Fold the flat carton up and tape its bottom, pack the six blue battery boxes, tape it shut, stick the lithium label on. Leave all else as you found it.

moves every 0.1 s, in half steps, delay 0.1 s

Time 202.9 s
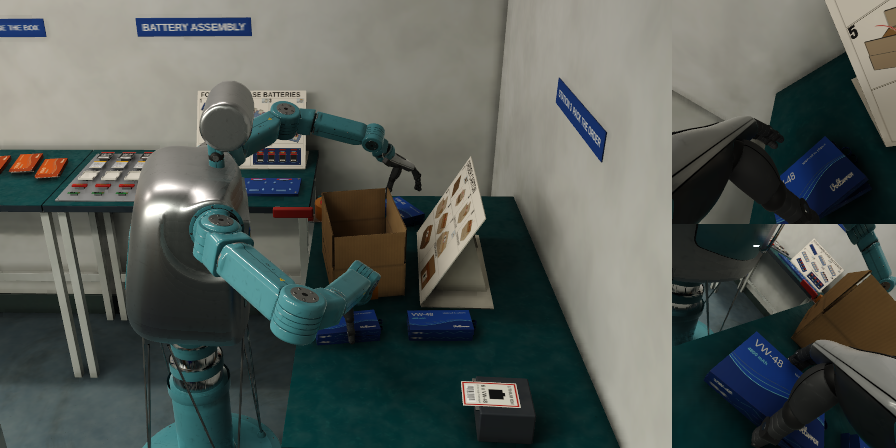C527 R507765631500600500489500599090t515494625i522601625m503597627e481699546 L556745794500600500411500455096t516512623i521394624m504394626e463681785

Rt501498500i500502500m500508500
Rt501497499i499501499m500507499
Rt501495499i499501500m501506499
Rt500495499i499501500
Ri500502499
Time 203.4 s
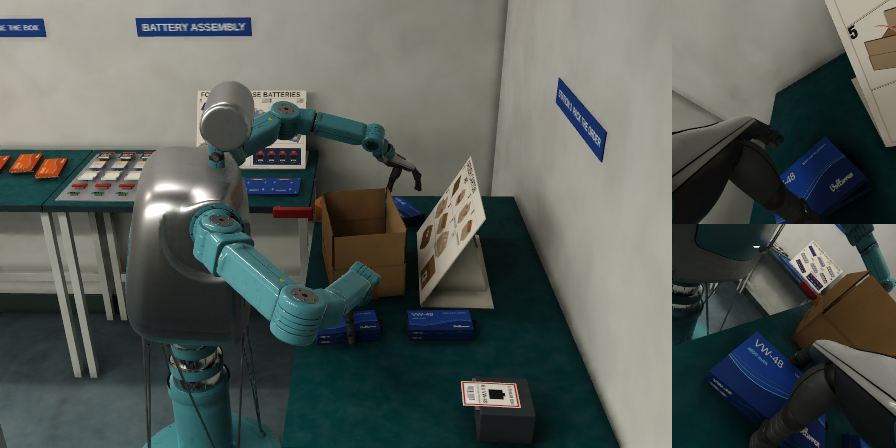C527 R507765631500600500489500599096t515489623i521605625m504605626e481699546 L556745794500600500411500455096t516512623i521394624m504394626e463681785

hold
Rt500501501
hold
R500502500t500503501i500502499
Ri500503499
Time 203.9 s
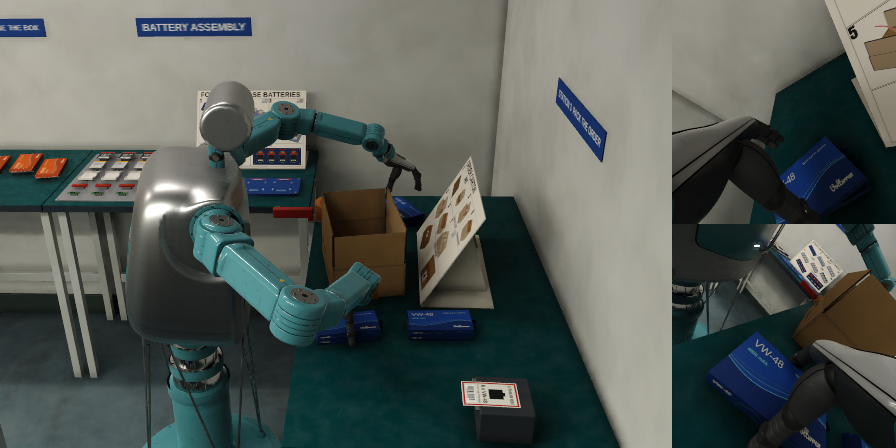C527 R507765631500600500489500599096t515487623i521604625m504606626e481699546 L556745794500600500411500455096t516512623i521394624m504394626e463681785

R500502500i500504499
hold
Ri500501500
hold
Rt500501500
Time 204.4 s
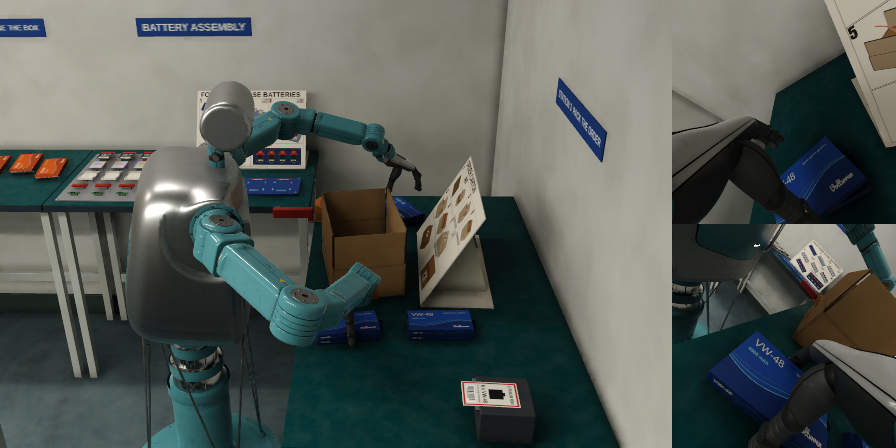C527 R507765631500600500489500599096t515488623i521606624m504606626e481699546 L556745794500600500411500455096t516512623i521394624m504394626e463681785

Ri500499500
hold
hold
Ri501503499
hold
Ri501504499
